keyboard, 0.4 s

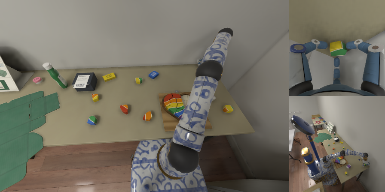R 464 517 659, 12 97 22, -31 -17 93, 53, tips 0 -34 136, 30 17 135, -30 17 136. Base. Camera 535, 0 81 59, 100 0 0

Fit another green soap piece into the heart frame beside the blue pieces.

> f8 w1 x11 thumb 0 5 -4 index -4 -3 -3 middle 5 -3 -4
